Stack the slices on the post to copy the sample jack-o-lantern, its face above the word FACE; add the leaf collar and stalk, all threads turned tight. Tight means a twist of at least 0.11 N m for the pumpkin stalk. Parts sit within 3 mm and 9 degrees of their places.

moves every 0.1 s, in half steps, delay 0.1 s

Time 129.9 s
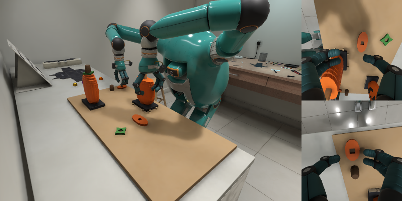C527 R451592489500600500558500419051t500465632i512533633m488534633e432520560 L494576400500600500423501437049t500534631i512468631m488467632e560501373

L468562479
L474554484
L483546490
L490538493
L495526496
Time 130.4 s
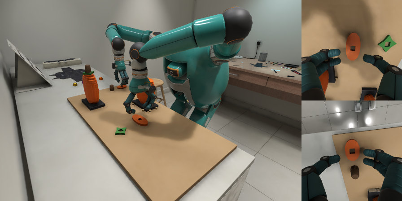C527 R451592489500600500558500419051t500465632i512533633m488534633e432520560 L487591396500600500423500437049t500534631i512468631m488467632e553507373

L498516499
L500508500
hold
hold
hold
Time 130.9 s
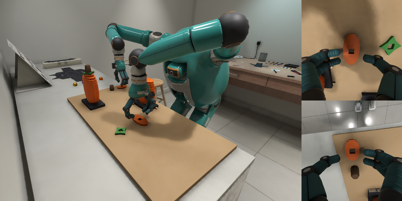C527 R451592489500600500558500419051t500465632i512533633m488534633e432520560 L487594396500600500423500437049t500534631i512468631m488467632e553508372

hold
L500514500t500498499i500501500m500501500
L503528499t500496498i500503499m500503499
L503530499t500498500i500501500m500501500
L503522499t500497499i500503499m500503499
L500512500t500501500i500500499m500500499
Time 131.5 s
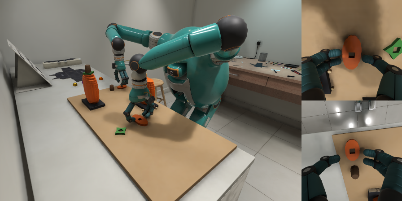C527 R451592489500600500558500419051t500465632i512533633m488534633e432520560 L487599395500600500423500437045t500531630i512469631m488469631e552511372

hold
Li500499500m500499500
hold
Lt500494500i500504500m500504500
Lt500493500i500505500m500505500
Lm500505500
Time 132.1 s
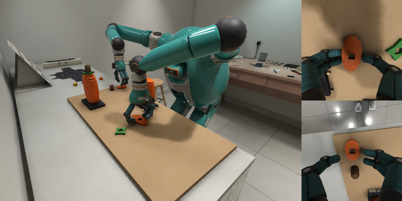C527 R451592489500600500558500419051t500465632i512533633m488534633e432520560 L487600396500600500423500437040t500528630i512471630m488471631e552511372

Lt500501500i500500501m500501500
Lt500499498i500502499m500502499
Lt500498498i500503499
Lt500496499m500503499
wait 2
L500500500i500503499
L500498500
L500494500
L500492500
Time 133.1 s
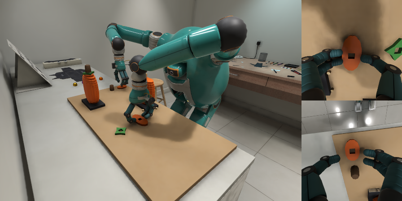C527 R451592489500600500558500419051t500465632i512533633m488534633e432520560 L487599396500600500423500437037t500528630i512473630m488473630e552511372

L500486500
L500482500t500496498i500504499m500503499
L501472503t500495498m500504499
L500460504
L501442512t500494498i500505499m500505499e507468510
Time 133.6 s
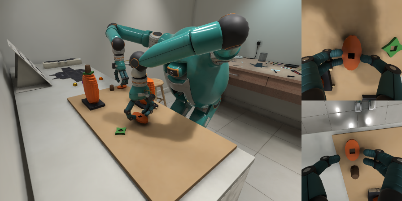C527 R451592489500600500558500419051t500465632i512533633m488534633e432520560 L487594396500600500423500437037t500527630i512473630m488473630e553508372

L502426519i500506498e509458513
L503408528t500493497m500506498
L504394535
L506390545
L507394552
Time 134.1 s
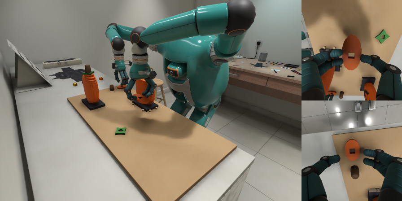C527 R451592489500600500558500419051t500465632i512533633m488534633e432520560 L488573401499600500423499437037t500527630i512473630m488473631e556499375

L506400562e500450529
L507414570e491452533
L509450577e486464531
L510486578e479476526
L506510567
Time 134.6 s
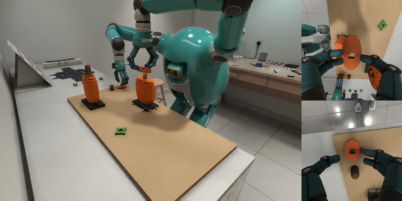C527 R451592489500600500558500419051t500465632i512533633m488534633e432521560 L490550418500600499423499437037t500527630i512473630m488473631e555487383

L504518553
L504518535
L502512521
L500506509
L501502503
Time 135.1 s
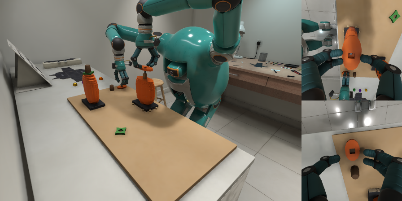C527 R451592489500600500558500419051t500465632i512533633m488534633e432520560 L491553431500600499423500437037t500527630i512473630m488473631e550485387

hold
L500500500
R500502500t500504498i500496498m500496498
R501514498t500505498i500495498m500495498 L500500500502502501500
R501526498 L497500501504502502500
R501526498m500497499 L498508499504500502500
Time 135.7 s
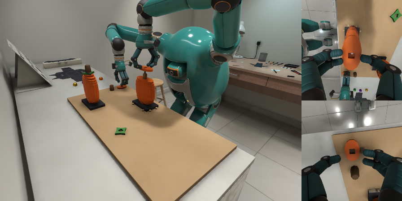C527 R451594489500600500558500419044t500469630i512530631m488530631e431522560 L491553432499600501422500437037t500527630i512473630m488473631e550485386

R501520498t500498501 L500514500
R500512500t500501500 L500518500
L500520500
L500520500
L500520500
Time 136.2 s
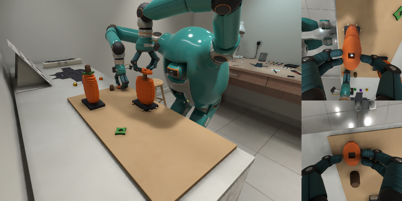C527 R451598489500600500558500419041t500470630i512529631m488528631e431523559 L491557432499600502422500437037t500527630i512473630m488473631e550487385

L500522500
L500526500
L500526500
L500520500
hold
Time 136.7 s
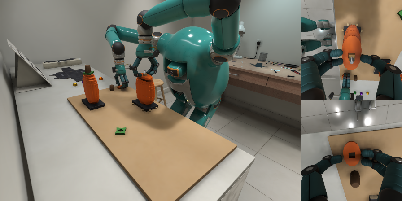C527 R451598489500600500558500419041t500470630i512529631m488528631e431523559 L491564432499600502422500437037t500527630i512473630m488473631e548489384

L500502500
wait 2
Rt500505500i500495500m500495500 L500502500t500496498i500503499m500503499
Lt500501500i500501500m500501500
Ri500495500m500495500 Lt500502500i500498500m500498500
Rt500503500i500495500m500495500 L501498498t500503500i500497500m500497500
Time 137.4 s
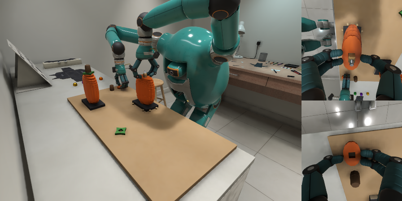C527 R451598489500600500558500419034t500474630i512525631m488525631e431523559 L491564432499600502422500437037t500528630i512473630m488474631e548490384

Rt500497500i500500499m500495500 L500488496t500504500i500495500m500495500
Rt500498500i500499500m500499500 L502476490499502502500i500497500
Rt500502498i500498499m500498499 L507466470500506500500e532488493
Ri500497499 L514462447500512500500
R500498500t500504499i500496499m500497499 L516472417498518499500
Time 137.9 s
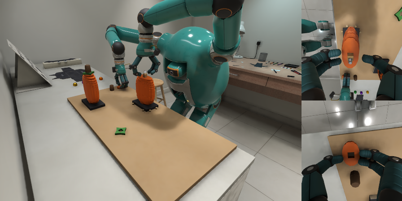C527 R451598489500600500558500419032t500473629i512524630m488522631e431523559 L492559427499600502420500440045t500532630i512469630m488469631e554488382

R501496498 L515492397498524499500
R501494498t500504499m500496499 L502528391498528499500
R500492500t500505498i500496499m500496498 L487560395498532499500
R499488502t500506498i500495499m500495498 L472580408498534499500
R500482500 L464586417498534499500e478544485
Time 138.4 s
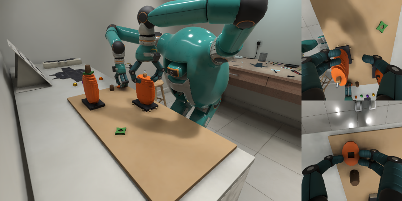C527 R451596489500600500558500419032t500474630i512523630m488522631e431522560 L492565400500600502408500462046t500532630i512469630m488469631e562500373

R503472495500502500500 L450584422497534501500
R507460490500508500500 L438576425497532501500
R515446476500520500500 L432562433497528501500
R526434459500532500500 L432550447497522501500
R539424443500548500500e490468431 L444544463497516501500
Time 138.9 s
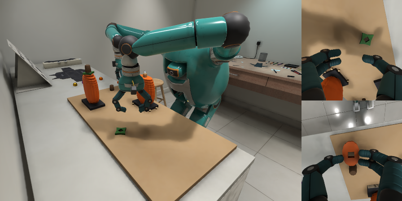C527 R454585485500600500549500413032t500474630i512523631m488522631e430518554 L477585380501600501401501489046t500532630i512469630m488469631e548512373

R549420432500562500500t500507497i500495498e494462409 L460542477497510501500
R552422425501570498500i500494498m500494498e501458399 L477534487499506502500
R554426421501576498500t500508496i500494497 L489526495
R555430420500578500500i500493497m500493497 L496512498
R558434417500576500500
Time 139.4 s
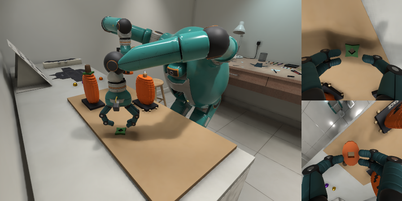C527 R467564466500600500490500401031t500474630i512523631m488522631e431507528 L470594376501600501400501496046t500532630i512469630m488469631e542518375

R561440416500574500500e537450400
R563448412500570500500e546448406
R559460415500562500500
R553474423498550499500
R544492439498536499500
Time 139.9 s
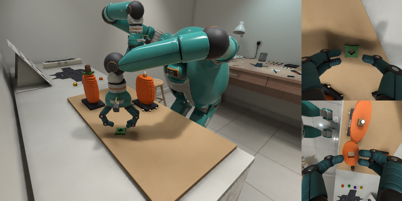C527 R483550443500600501433501426031t500474630i512523631m488522631e443496503 L470594376500600500400500496046t500532630i512469630m488469631e542518375

R533504452497522501500
R522508466497512501500
R515508478
R507506490
hold
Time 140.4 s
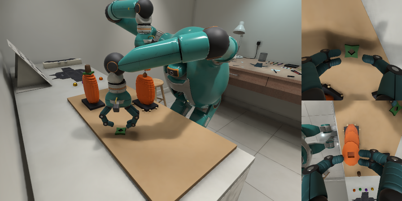C527 R490551432500600500422500437031t500474630i512523631m488522631e448496494 L470594376500600500400500496046t500532630i512469630m488469631e542518375

hold
hold
R498500499500498500500 L500510500t500497500i500505500m500505500
R496502498 L500518500
R498508499 L503522499t500496500m500505500
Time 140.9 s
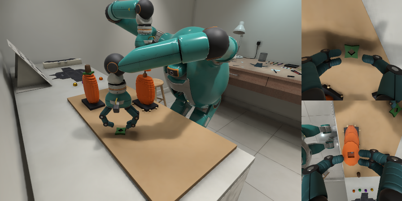C527 R490551432500600500423500436031t500474630i512523631m488522631e448496494 L470595376500600501400500496043t500531630i512471630m488470631e542518375

R500516500 L503520499499502502500t500496499i500501500m500501500
R500520500 L501516498t500498500i500500501m500501500
R500522500 L500510500t500498499i500502500m500502499
R500522500 L500506500t500502500i500500501m500501500
R500520500e498504499 Lt500501500
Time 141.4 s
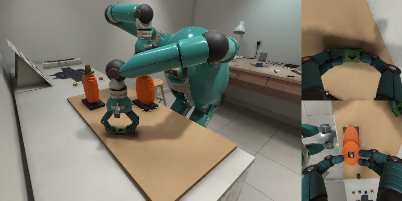C527 R490556432500600500423500436031t500474630i512523631m488521630e447498493 L470600376500600500400500497035t500527629i512474631m488474630e542520374

R500520500e498504499 L500500500t500500501
R503516499t500507497i500494497m500495499e498504499 Lt500499500
R502512501t500508497i500493497 Li500500499
R502508501
Rm500494498
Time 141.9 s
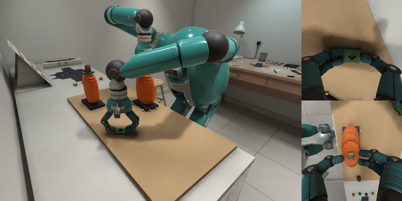C527 R490560432500600500423500436031t500474630i512523631m488521631e446499493 L470600376500600500400500497036t500527629i512474631m488474630e542520374

hold
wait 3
R501504498t500505498i500494498m500496498 Lt500495500i500505500m500505500
Rt500502499i500498499m500499499
Rt500499500i500501500m500501500 Lm500505500
R502500501501498498500t500497500i500503500m500503500 Lt500500501i500505500m500502500
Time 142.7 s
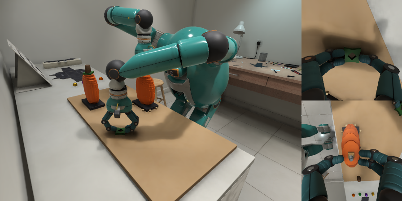C527 R490560432500600500423500436031t500474630i512523630m488522631e446499493 L470600376500600500400500497029t500524630i512477630m488477631e542520374

R499490502501494498500t500496500i500504500m500504500 Lt500500499i500501499
R494480504500486500500t500495500i500505500m500505500 Lt500498498i500503499m500503499
R485476509499470502500t500498500i500503500m500505500 Lt500495496i500503498m500504498
R477478516500454500500 Lt500496498i500502499m500503499
R470486521500440500500t500501500 L498498499t500495498i500503499m500504498
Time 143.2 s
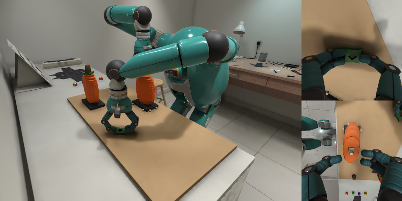C527 R488556434500600500435500424041t500470630i512528631m488527631e445499495 L470600376499600500400499497029t500524629i512478630m488478631e542520374

R464494525502428501500e478512527 L498496499
R462502524502422501500 L500494500i500504499
R465504523500418500500 L502490501
R467508524500418500500 L500486500
R469510523500418500500 L499482502
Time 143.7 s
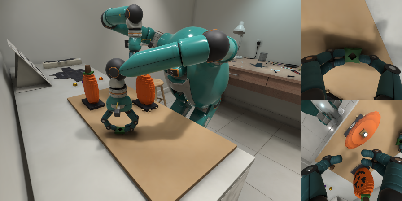C527 R479555440500600500499500400041t500470630i512528631m488528631e439504502 L470598376499600500400499497029t500524629i512478630m488478631e543520374

R470512521500418500500e482522525 L502472505499504497500
R471514520499418502500e483518527 L505460513499510497500
R471514520499418502500 L512448532500526500500
R474514519502418501500 L520440551500544500500
R474516519502418501500 L526436567500560500500
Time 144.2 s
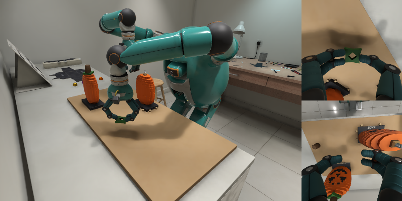C527 R470559447500600500574500433041t500470630i512528631m488528631e433512511 L473586382500600500401500516029t500524629i512478630m488478631e546513374

R474516519500418500500 L529436575500570500500e518460504
R471518520500420500500 L528438577501576498500e515462507
R473518520500418500500 L529440575501576498500t500494497i500505498m500505498e510470507
R474520519500418500500 L528440573501576498500t500493497m500506498e510472507
R474522519499418502500 L528442573501576498500e505474509
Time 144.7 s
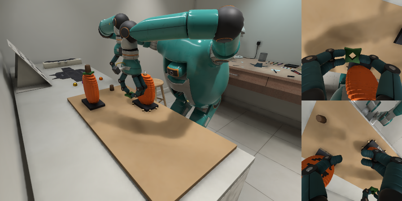C527 R463564451500600500600500495041t500470630i512528631m488528631e430518516 L480570400500600500429500571029t500524629i512479630m488478631e550505375

R473524520499418502500 L527440574501576498500e501474512
R473528520500420500500 L528438577500576500500e498474514
R474528519502426501500 L527440574500568500500e495474515
R475526517500430500500 L526446572501560498500e492472518
R475524515500442500500 L524472562501544498500e486484516
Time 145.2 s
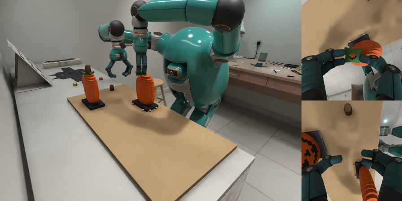C527 R455571457500600500574500567041t500470630i512528631m488528631e427525526 L488553422500600500495500600029t500524629i512479630m488478631e549496379

R480524515500456500500 L519496553501530498500
R483520512499472502500 L515510538501516498500
R487516509499486502500 L509510524500506500500
R493508506500494500500 L504506511
hold
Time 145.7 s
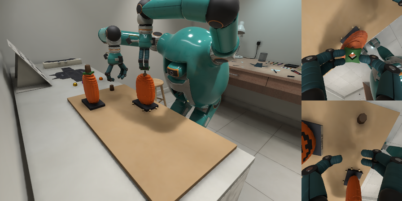C527 R451576460500600500555500583041t500470630i512528631m488528631e427528530 L492553431500600499510501599029t500524629i512479630m488478631e547495381

R498500499
hold
R500500500 L500502500
L498508499
L499514497
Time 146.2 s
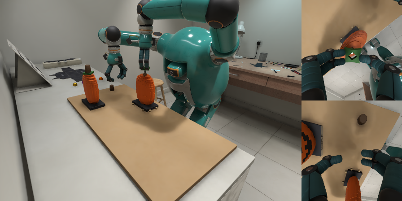C527 R451576460500600500556500583041t500470630i512528631m488528631e427528530 L492554431500600500510500600029t500524629i512478630m488478631e547496381

L501516498
L501516498
L500516500
L500516500
L500514500
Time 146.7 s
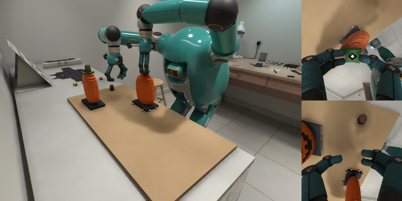C527 R451576460500600500556500583041t500470630i512528631m488528631e427528530 L492558431500600500510500600029t500524629i512479630m488478631e546498380

L500512500
L500510500
L500506500
hold
hold
Rt500498502i500502502m500502501
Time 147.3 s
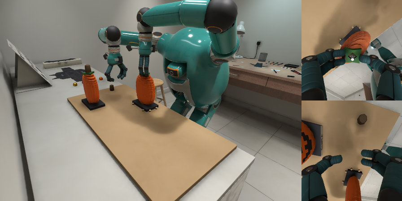C527 R451576460500600500556500583041t500470630i512528631m488529631e427528530 L492560431500600500510500600029t500524629i512478630m488478631e546499380

Rt500491509i500512510m500511510
Rt500473517i500528516m500528516
Rt500463514i500535514m500535514
Rt500465507i500530507m500530507
hold
Rt500490499i500511499m500511499
